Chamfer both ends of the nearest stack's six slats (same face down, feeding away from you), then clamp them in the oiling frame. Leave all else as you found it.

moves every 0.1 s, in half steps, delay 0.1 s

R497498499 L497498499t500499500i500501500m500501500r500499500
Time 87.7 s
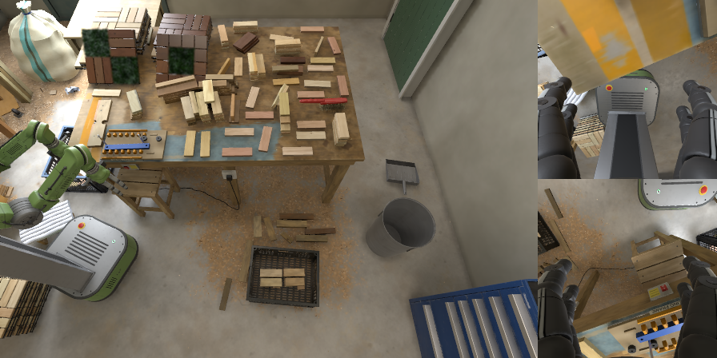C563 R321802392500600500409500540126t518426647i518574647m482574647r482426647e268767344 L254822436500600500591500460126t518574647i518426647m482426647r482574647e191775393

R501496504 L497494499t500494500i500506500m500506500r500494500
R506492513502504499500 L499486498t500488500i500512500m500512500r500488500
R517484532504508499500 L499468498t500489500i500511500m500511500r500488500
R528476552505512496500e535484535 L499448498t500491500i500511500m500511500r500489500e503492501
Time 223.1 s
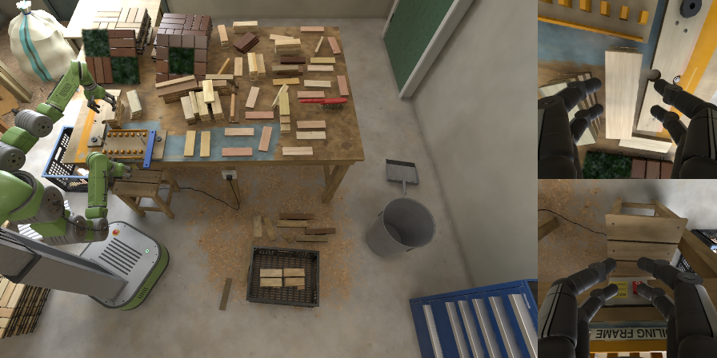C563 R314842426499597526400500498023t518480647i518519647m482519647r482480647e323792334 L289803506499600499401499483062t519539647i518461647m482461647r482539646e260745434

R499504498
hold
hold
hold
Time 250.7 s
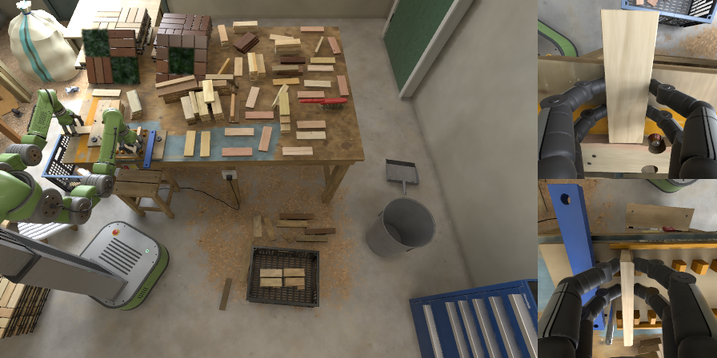C563 R332819452498600502400499497009t519487646i518513646m482512647r482487646e327773376 L239832490499600500492500600044t519529646i518470646m482470646r482529646e238773413

Rt500509497i500487495m500487495r500513495 L505498503
Rt500499500i500500501m500500501r500500501 L504498511
Rt500499500i500501500m500501500r500499500 L502496520
R501500497498500501500t500498499i500501499m500501499r500499499 L502498527
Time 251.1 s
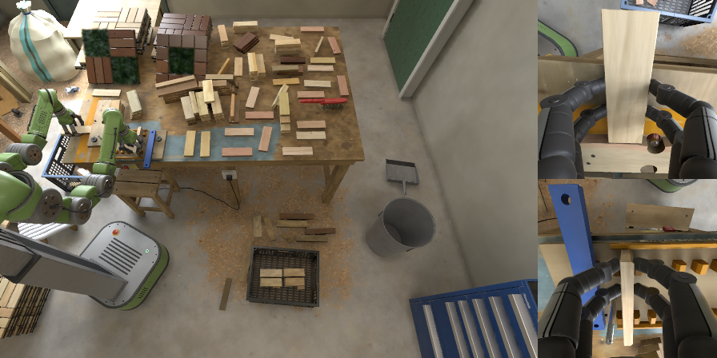C563 R332819452498600502400499497011t519486647i518514647m482513647r482486647e327773376 L239832491500600500492500600044t518529646i518470646m482469646r482529646e238773414

R501498497t500498499i500501499m500501499r500499499 L502498531
Rt500495499i500504499m500505499r500496499 L502496531
R501492497t500492500i500509500m500510499r500491500 L502496533
R501478497i500507501m500508500r500493501 L502496533
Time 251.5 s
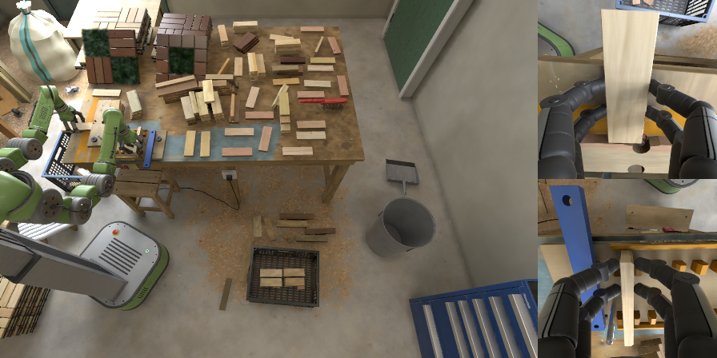C563 R332819452498600501400498497019t519482646i518517646m482517646r482483646e327772376 L239832497500600499492501600044t518529646i518470646m482469646r482529646e238770421

R502462499r500495501 L501496535
R502454499i500502500 L501498535
R501454497 L500496534
R499466498 L500496532t500474491i500539484r500464485
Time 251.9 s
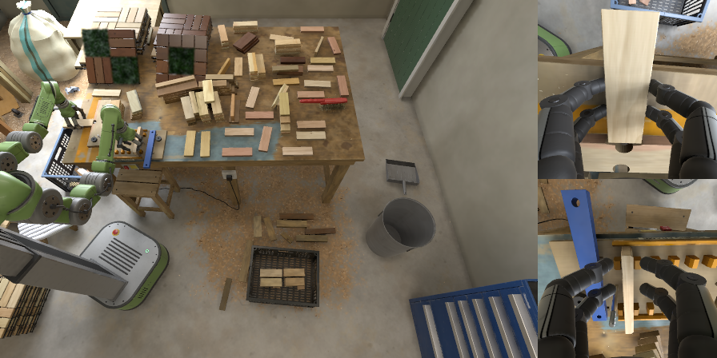C563 R332812452498600501400498497030t519476646i518523647m482524647r482477647e328770377 L239832504500600499492501600044t518529646i518470646m482469646r482528646e238767427

R500480500 L497494530i500539483m500540483
R502492499 L487486519
L474476504502496499500
L466470486502486499500
